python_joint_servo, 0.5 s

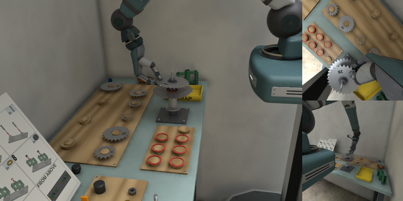R joints 2 40 97 68 -3, 447 0 149, -89 0 -46, 46 3 -89, 0, tips 18 54 118, 24 63 126, 7 64 126. Torso joints 630. Base. Camera 248 951 533, 22 -87 -44, -97 -22 -5
arm.servo_j([0.035, 0.706, 1.687, 1.191, -0.055])
arm.gripper.move(0.000)
arm.move_thumb(0.018, 0.054, 0.118)
arm.move_index(0.024, 0.063, 0.126)
arm.move_middle(0.007, 0.064, 0.126)
torso.move(0.630)
base.move(0.000, 0.000, 0.000)

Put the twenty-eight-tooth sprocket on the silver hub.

arm.servo_j([0.033, 0.730, 1.661, 1.224, -0.054])
arm.move_thumb(0.021, 0.071, 0.107)
arm.move_index(0.022, 0.051, 0.122)
arm.move_middle(0.006, 0.055, 0.123)
